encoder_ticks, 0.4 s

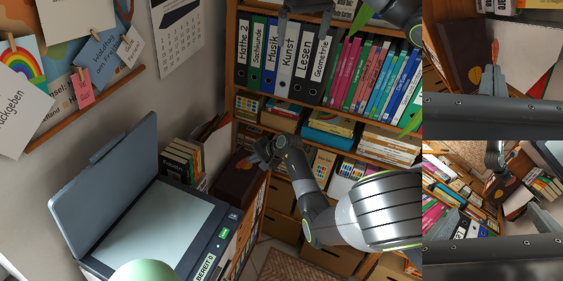R joints 118 -12 8 27 -114 37, 593 119 759, 0 0 -100, 0 100 0, 110. L joints 25 -9 75 -35 -69 -43, 644 207 276, 53 37 -76, 62 44 65, 0. Torso joints 935. Camera -86 560 1105, 71 -20 -67, -28 -96 -2
3387,1915,2141,2359,745,2474,110,2330,1951,2896,1647,1263,1556,0,935

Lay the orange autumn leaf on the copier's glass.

3392,1915,2130,2360,751,2471,110,2331,1984,3062,1630,1070,1577,0,935
